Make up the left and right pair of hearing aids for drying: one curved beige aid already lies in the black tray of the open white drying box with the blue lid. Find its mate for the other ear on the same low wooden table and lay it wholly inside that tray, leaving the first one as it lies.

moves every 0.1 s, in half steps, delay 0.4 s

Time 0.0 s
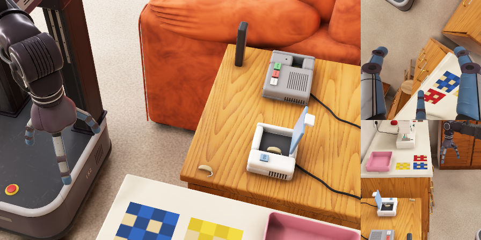C547 R436688406500600500596500471142t500418647i571541647m429541647e421626426

hold
R506500502497502498500t500506500i495497500m505497500
R516500505492504494500t500512500i490494500m510494500
R534498510485508487500i490494500m510494500
R553494516480514480500t500509499i491495499m509495499
R568490523475518474500t500506500i491495500m509495500
R579484528472520467500t500505500i490495500m510495500
R585478530473520463500t500506500i490494500m510494500
R587474534474520458500t500507500i490494500m510494500
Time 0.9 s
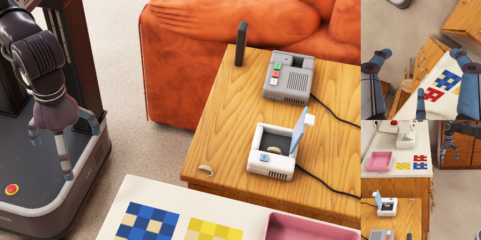C547 R439688407502600497595497469126t500429647i562536647m438536647e421626429

R590468536476520458500t500508500i490494500m510494500
R592462540480520456500t500508500i490494500m510494500
R596458546484520454500t500508500i490494500m510494500
R599454551490520453500t500508500i490494500m510494500
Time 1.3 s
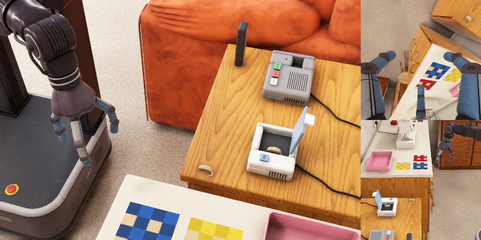C547 R451686410517597481589477462105t500436647i551530647m449530647e423626440

R603452556494520451500t500509500i489494500m511494500
R608452562498518452500t500509500i489494500m511494500
R611454569506518452500t500512500i490494500m510494500
R613458576510516456500t500512500i495497500m505497500
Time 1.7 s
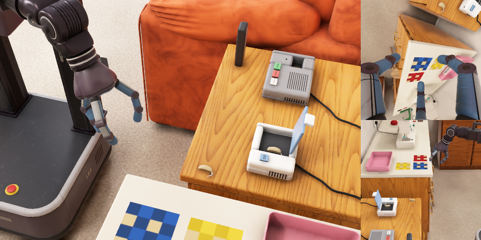C547 R466680416536587467576452456081t500446647i540523647m460523647e425626453

R609466578517514460500t500512500i496498500m504498500
R603474576519512467500t500512500
R586484566521510475500t500506498i489494496m511494496
R564490552517508483500t500502500i499499500m501499500
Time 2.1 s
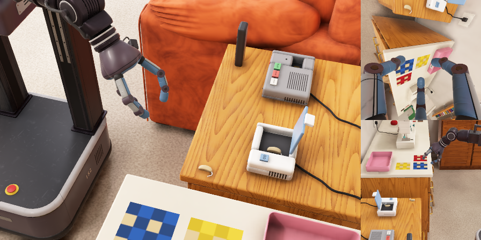C547 R483673425553575461556434450055t500457647i527516647m472516647e431626464

R539496534t500503499i497498499m503498499
R520496517506502495500t500502501i504502502m496502502
Ri503502501
hold
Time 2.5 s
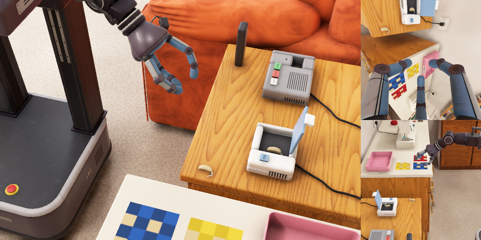C547 R501668438564567463538430440038t500471646i523513646m477513646e439626473

hold
hold
hold
R498502499
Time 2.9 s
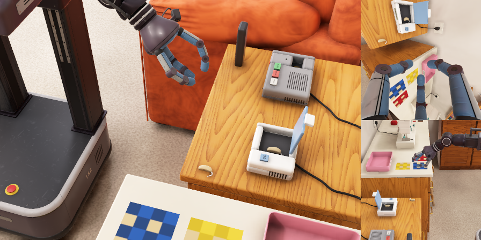C547 R506667442566566465534432435035t500473646i522513647m478513647e443626475

R498506499e500506500
R500518500e500518500
R500530500e499532502
R500546500e500544500
R500558500e501554498
R500570500e504560498
R500572500e504560498
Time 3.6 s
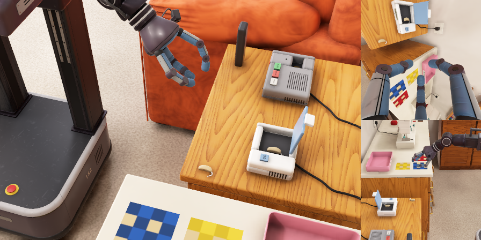C547 R506668442566566465534432435037t500473647i523514647m477513647e443627475

R500572500e504560498
R499568502e500560500
R499568502e501560498
R499568502e500560500
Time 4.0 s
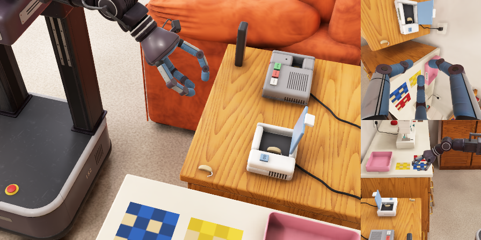C547 R506676442566567465534432435037t500473647i523514647m477513647e443635475

R500566500e500560500
R500568500e501560498
R500566500e501560498
R500568500e501560498
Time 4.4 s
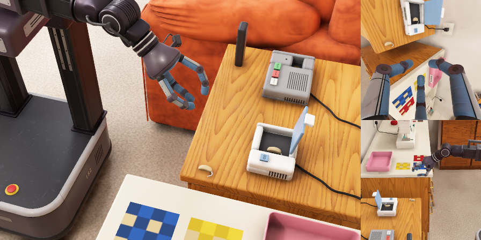C547 R506687442565568465535433435037t500473647i523514647m477513647e443645475

R500566500e500560500
R500568500e501560498
R500566500e500560500
R500566500e500560500
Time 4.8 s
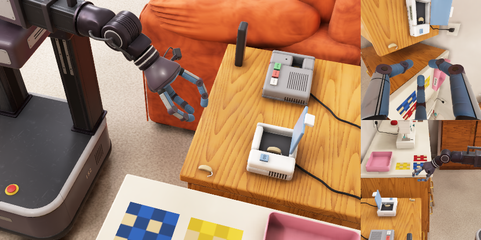C547 R506697442565568466535433435037t500473647i523514647m477513647e443655475

R500562500e497560500
R500552500e493560502
R498540499e494546501
Re496528502
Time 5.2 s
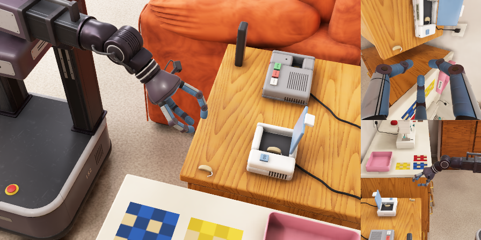C547 R506707442565568466535433435037t500473647i523514647m477513647e443665475

hold
R500502500
hold
hold
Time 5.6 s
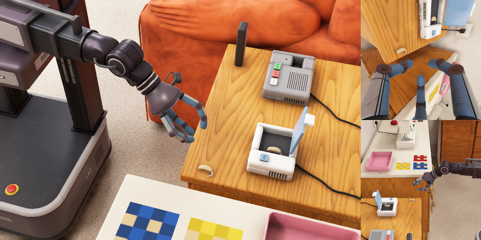C547 R506715442566567465534432435037t500473647i523514647m477513647e443675475

R504508498502500504500
R508518496504500511500
R515534493512500521500
R522548491516500529500
R526554489521500535500
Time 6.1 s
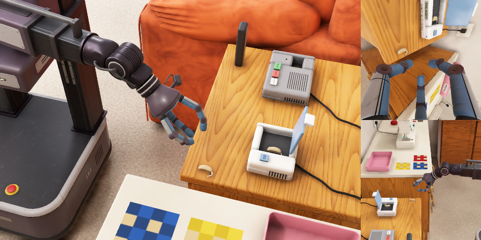C547 R506717442566566465534432435037t500473647i523514647m477513647e443676475

R527556487522500538500
R527554487522502541500
R524550488524502542500
R523544489522502544500
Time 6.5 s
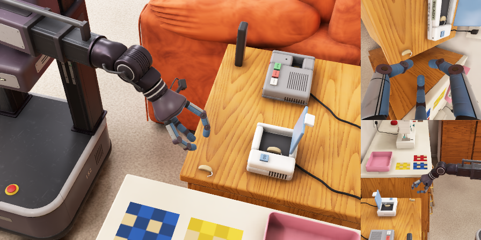C547 R508722441558575469541440431037t500473647i523514647m477513647e448676472

R520536490524502542500
R516530492524500542500
R515524493524500542500
R511518496522500541500
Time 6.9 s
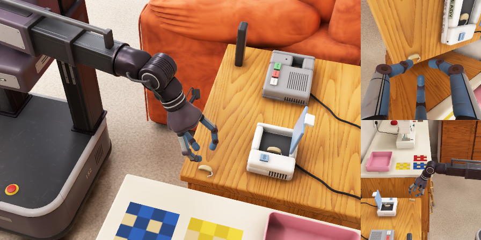C547 R512731439539589479552460425037t500473647i523514647m477513647e463676465

R508512496518500536500
R504506498514500528500
R501502498510500520500
R500500500506500512500
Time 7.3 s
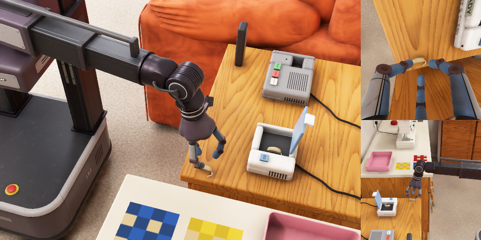C547 R513736438517598491558482421037t500473647i523514647m477513647e479676456

R500500500
hold
hold
hold
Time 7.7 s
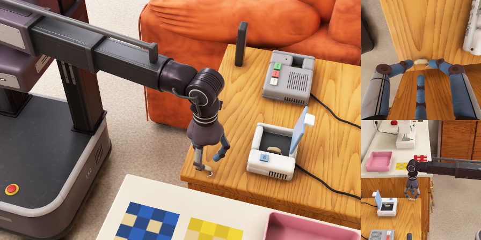C547 R514737438502600499560498420037t500473647i523514647m477513647e490676451

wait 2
R500504500
R500518500e503518500
R500536500e503536500
R500548500e503548500
R500550500e503550500
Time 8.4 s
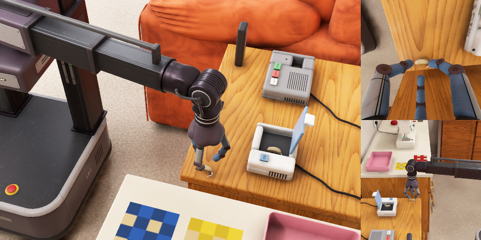C547 R514737438500600500560499420037t500473647i523514647m477513647e491676450

R500538500e503538500
hold
hold
hold
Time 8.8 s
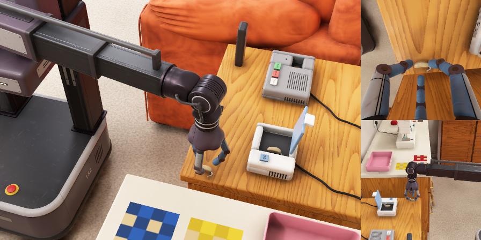C547 R514743438500600500560499420037t500473647i523514647m477513647e491680450

Ri500499500m499500500
hold
hold
Rt500499501m498500501
R501500498
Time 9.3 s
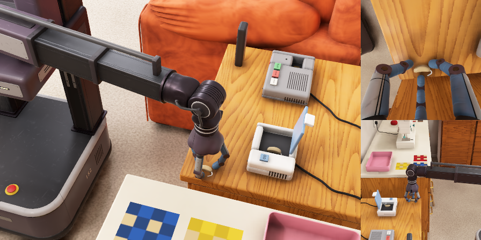C547 R514746438500600500560500420037t500474646i523514646m477514646e491685450

R501498498
Ri500498501
Rt500499501
Rt500499501
Rm498501501
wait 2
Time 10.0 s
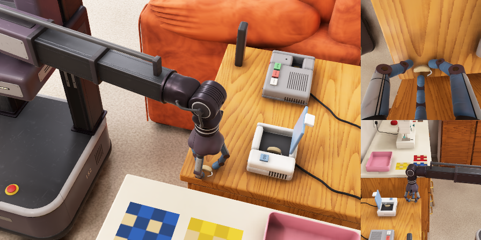C547 R514746438500600500560500420037t500473647i523513647m477513647e491685450

Rt500506500i495497500m505498500
hold
Rt500507500i495497500m505497500
R500500500500500500500t500507500i494497500m505497500
Rt500506500i495498500m505497500
Rt500507499i494497499m505497499
Rt500507499i494497499m505497499
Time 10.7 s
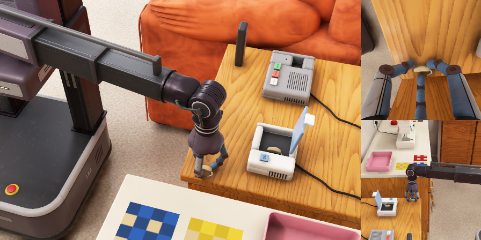C547 R514746438500600500560500420030t500477647i520511647m479512647e491684450

Rt500506500m505497500
R501500498t500502499i498499499m503499499
Rt500504497i494497496m507496496
Rt500506496i491495495m509495495
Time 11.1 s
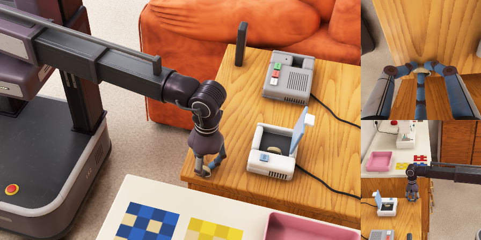C547 R514746438500600500560500420017t500484647i514508647m484509647e491684450

Ri492496496
hold
Rt500504498i494498497m507496496
Rt500503499i495499498m506497497
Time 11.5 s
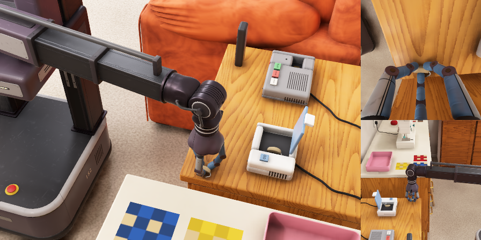C547 R514746438500600500560500420014t500486646i513507646m485508647e491684450

hold
hold
R500496500
R500484500e500484500
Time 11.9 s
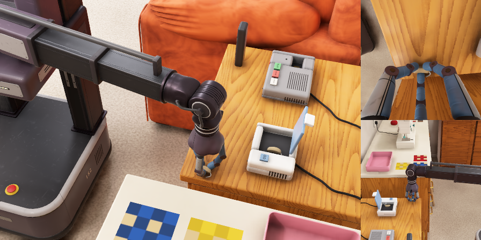C547 R514746438500600500560500420013t500486646i512506646m485508646e491684450

R500466500e500466500
R500446500e500452500
R500434500e500442500
R500432500e500440500
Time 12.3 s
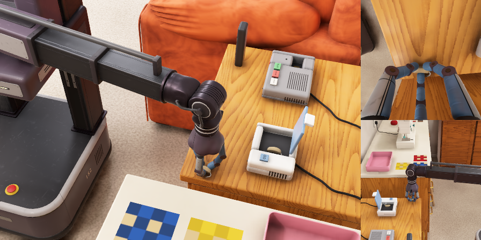C547 R514746438500600500560500420014t500486646i512507646m485508646e491684450

R500440500e500442500
R500458500e500458500
hold
hold
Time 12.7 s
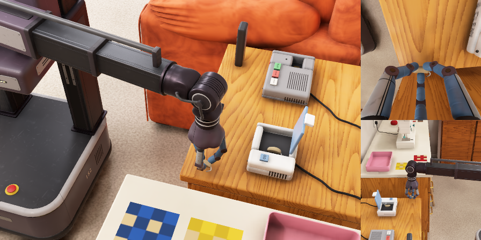C547 R514738438500600500560500420014t500486646i512507646m485508646e491678450

hold
hold
R499498502496500495500
R497498500494500488500i495500498m507496497
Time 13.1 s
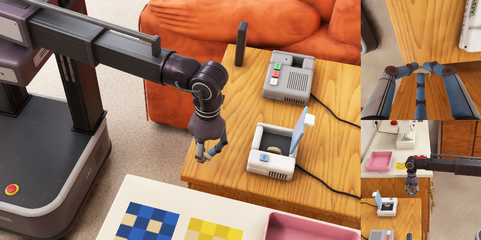C547 R514732438500600500560500420014t500486646i512507646m485508646e491670450

R498496503488500479500
R499492502485500469500
R502488504480498463500
R507480508478498459500
R513474509476496458500
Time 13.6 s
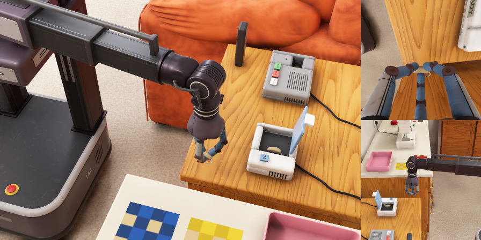C547 R514732438504600498560496420014t500486646i512507646m485508646e490670451

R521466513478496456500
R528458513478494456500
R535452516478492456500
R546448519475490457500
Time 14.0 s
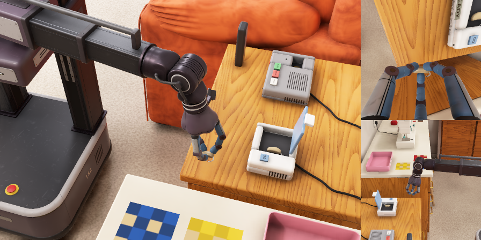C547 R515730439523597488558476422014t500486646i512507646m485508647e480670457

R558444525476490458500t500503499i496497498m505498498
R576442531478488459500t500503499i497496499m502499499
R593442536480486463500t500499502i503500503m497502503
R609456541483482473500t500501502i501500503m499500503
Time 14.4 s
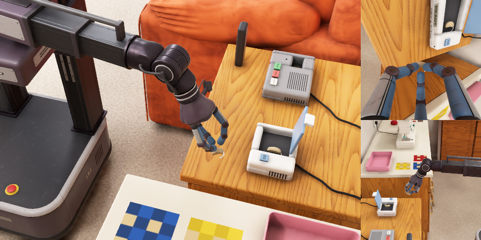C547 R520723440546586478552454428008t500488646i509507645m489506645e470670464

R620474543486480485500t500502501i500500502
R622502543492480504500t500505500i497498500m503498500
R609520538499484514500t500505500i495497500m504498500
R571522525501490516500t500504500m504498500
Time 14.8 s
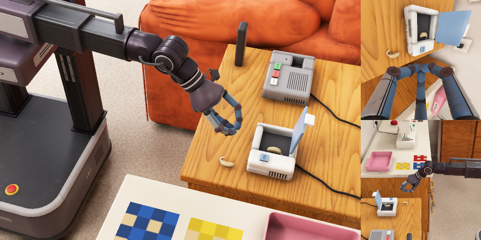C547 R533714445564571472544435438005t500489646i508505645m490506645e469670472

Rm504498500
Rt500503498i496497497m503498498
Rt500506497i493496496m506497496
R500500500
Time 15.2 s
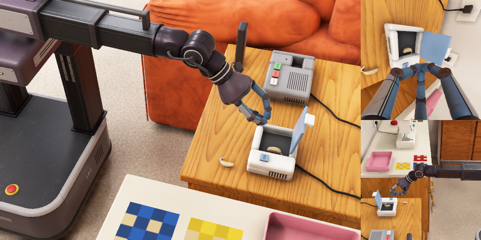C547 R552714452566571476551433446001t500493647i507505647m492505647e485670475

R498504499500498503500t500503498i496497497m503498498
R495510496501496508500t500492500i506502499m494503500
R484520491497490518500t500486499i515507499m486507500
R472526484492482524500t500483500i517509500m485509500
R461528479486476529500t500485500m488507500
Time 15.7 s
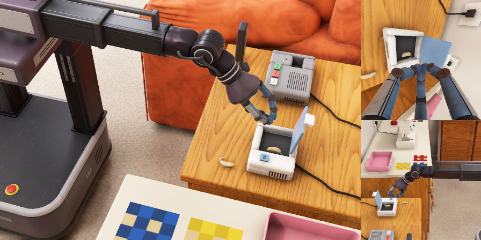C547 R554715453565573477553435446000t500494647i506505647m493505647e491670476

R455528474483470530500
R452528474482466531500t500496500
R450528473483464533500
R450526473485464534500
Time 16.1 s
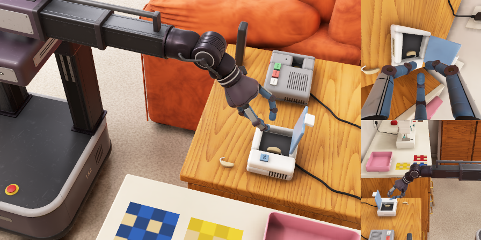C547 R551718451559578479562439451027t500479647i519511647m481511646e492670474

R453526473488464533500
R455524474491464533500
R458524476492462534500
R459524478495462534500
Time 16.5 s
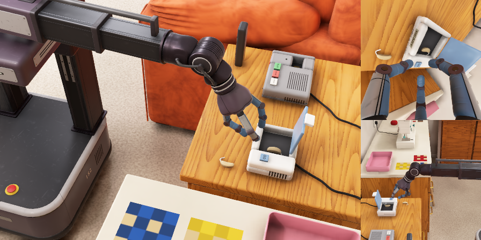C547 R544723447549585481580448470038t500473647i524513647m477513646e490670469

R464522478498464536500
R470522480503466537500
R476518485506468539500
R484516488512472538500
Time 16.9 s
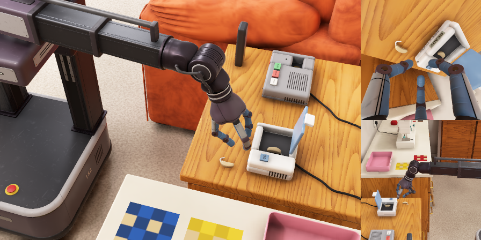C547 R536727443536592485592462490038t500473647i524513647m477513646e490670464

R493512492513478537500
R498508496513484532500
R501504498511490526500
R501500498507496518500
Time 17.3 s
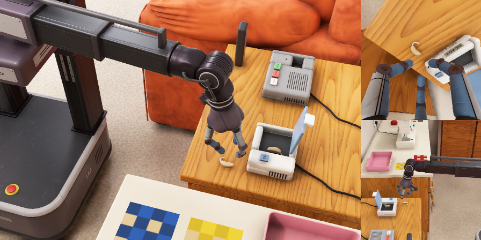C547 R531730441519598491598482509038t500473647i524513647m477513646e495670457

hold
hold
hold
hold
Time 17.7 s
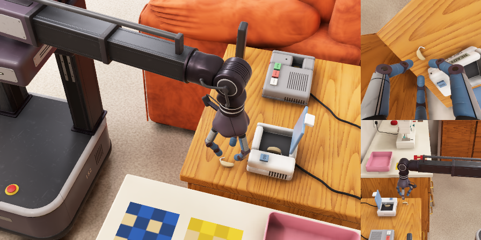C547 R530732440503600499599498517038t500473647i524513647m477513646e504670452

hold
R500500500
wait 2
R500506500
R500518500e498518499
R500538500e498536499
R500556500e498550499
R500566500e498558499
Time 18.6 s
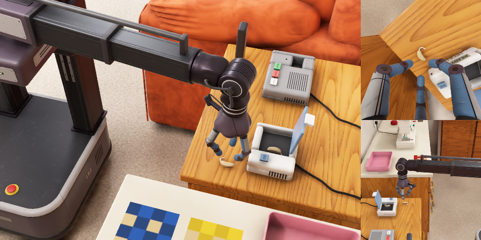C547 R530732440500600500599500517038t500473647i524513647m477513646e507670451

R500566500e498560499
R500558500e498558499
R499540502e498542499
hold
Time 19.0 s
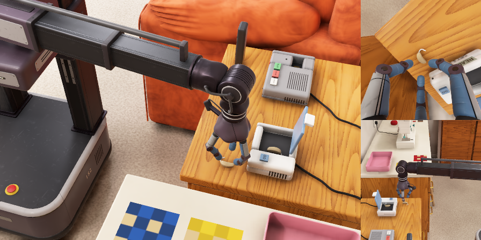C547 R530737440500600500599500517038t500473647i524513647m477513646e507674451

hold
R498500499
hold
hold
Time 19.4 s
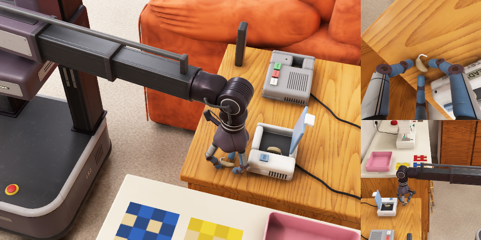C547 R530746440500600500599500517038t500473647i524513647m477513646e507684451

Rt500504500i497498500m503498500
Rt500505500i496497500m504498500
Rt500505500
Rt500505500i496497500m504498500
Rt500505500i496498500m504498500
Rt500505500i496498500m504498500
Rt500505500i496498500m504498500
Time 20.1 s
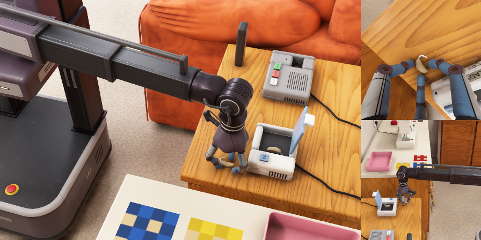C547 R529746440500600500599500517033t500476647i522513647m479512646e507685451

Rt500505500i496498500m504498500
Rt500505500i496498500m504497500
Rt500503500i496497500m504497500
Rt500499500i500499500m502499500
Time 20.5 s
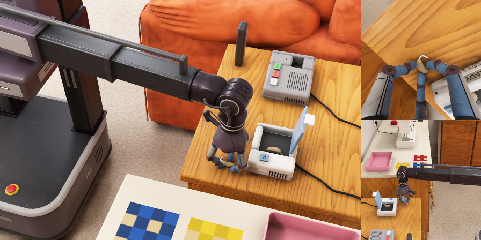C547 R529746440500600500599500517023t500482647i518510646m483510646e507685451

Rt500504498i496497498m504498498
Rt500507496i491495495m508496495
Rt500508497
Rt500507497
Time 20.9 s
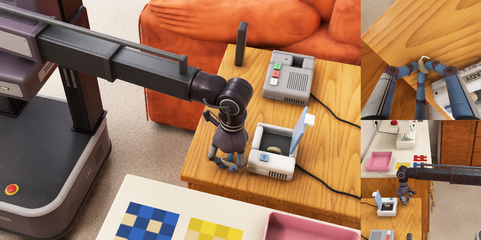C547 R529746440500600500599500517016t500485647i515509647m486508647e507684451

Ri492495496m506498497
hold
hold
R500498500
